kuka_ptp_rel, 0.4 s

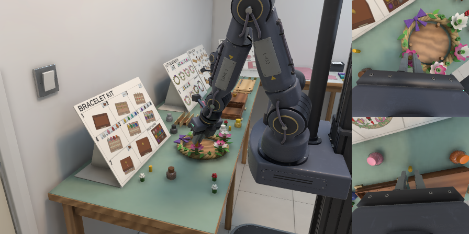R joints 30 39 -16 76 -6 53 -32, 438 -550 55, 0 0 -100, -12 -99 0, 21. L joints -8 21 -5 142 -8 -6 -33, 361 122 82, 39 -32 -86, -64 -76 0, 11. Torso joints 505. Base. Camera 111 1046 549, 32 -88 -36, -94 -34 -1

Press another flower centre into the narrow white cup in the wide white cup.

R: PTP_REL {A1 0.96, A2 2.71, A3 0.26, A4 0.27, A5 0.32, A6 -3.05, A7 -0.13}
L: PTP_REL {A1 0.52, A2 1.54, A3 0.11, A4 -0.16, A5 -0.27, A6 -1.37, A7 -0.03}
L: GRIP(0.0)
